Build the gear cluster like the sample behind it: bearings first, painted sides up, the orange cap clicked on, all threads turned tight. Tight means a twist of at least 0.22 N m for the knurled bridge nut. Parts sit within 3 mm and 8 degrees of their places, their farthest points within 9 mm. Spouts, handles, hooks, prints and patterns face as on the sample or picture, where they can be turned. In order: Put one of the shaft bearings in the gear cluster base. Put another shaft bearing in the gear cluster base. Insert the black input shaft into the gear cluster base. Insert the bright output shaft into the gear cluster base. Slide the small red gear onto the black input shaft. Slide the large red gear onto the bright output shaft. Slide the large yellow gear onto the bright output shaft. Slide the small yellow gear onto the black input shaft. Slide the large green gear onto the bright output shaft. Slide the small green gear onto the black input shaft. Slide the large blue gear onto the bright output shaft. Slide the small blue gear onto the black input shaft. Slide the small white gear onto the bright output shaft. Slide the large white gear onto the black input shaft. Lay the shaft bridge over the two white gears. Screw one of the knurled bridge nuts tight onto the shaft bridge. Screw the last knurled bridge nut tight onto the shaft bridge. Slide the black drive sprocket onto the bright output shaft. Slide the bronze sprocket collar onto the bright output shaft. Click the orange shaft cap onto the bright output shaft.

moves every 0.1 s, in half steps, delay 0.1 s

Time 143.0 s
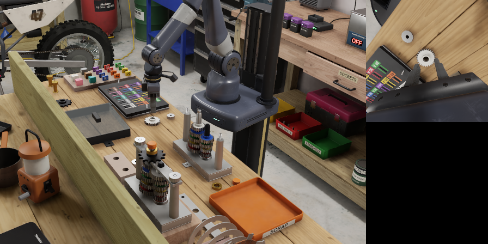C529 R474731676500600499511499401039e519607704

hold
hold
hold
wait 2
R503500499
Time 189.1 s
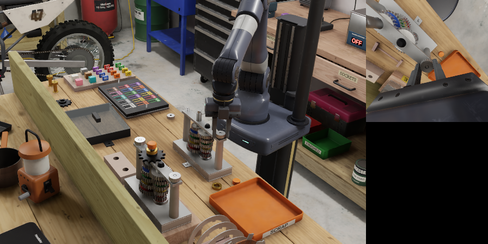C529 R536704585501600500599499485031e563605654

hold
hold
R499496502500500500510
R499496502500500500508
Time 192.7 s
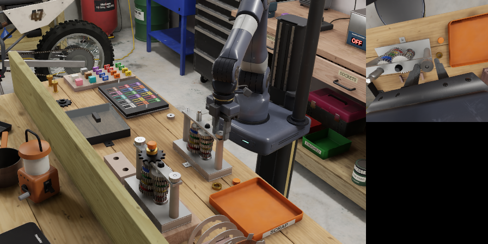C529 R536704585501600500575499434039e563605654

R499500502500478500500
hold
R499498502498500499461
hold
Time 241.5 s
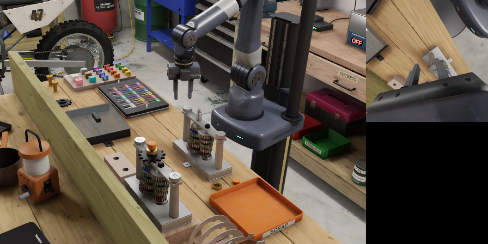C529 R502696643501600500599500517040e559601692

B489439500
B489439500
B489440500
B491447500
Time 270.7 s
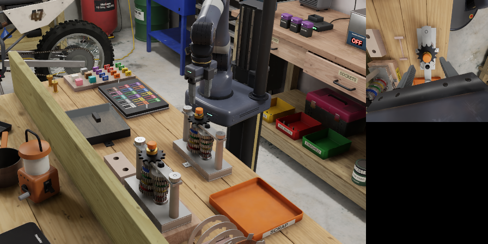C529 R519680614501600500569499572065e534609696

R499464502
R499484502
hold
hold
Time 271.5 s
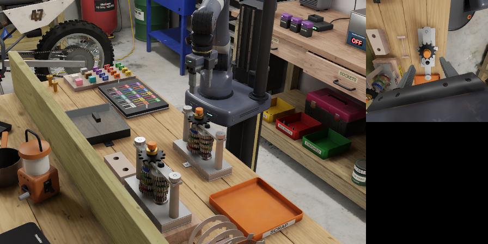C529 R519676613501600500569499572065e534609696

hold
hold
hold
hold
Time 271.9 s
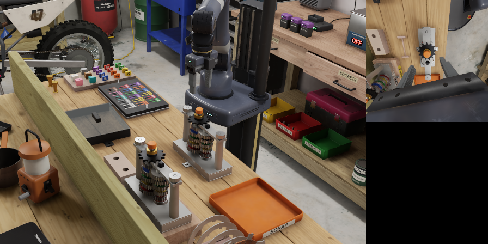C529 R519676614501600500569499572065e534609696

done
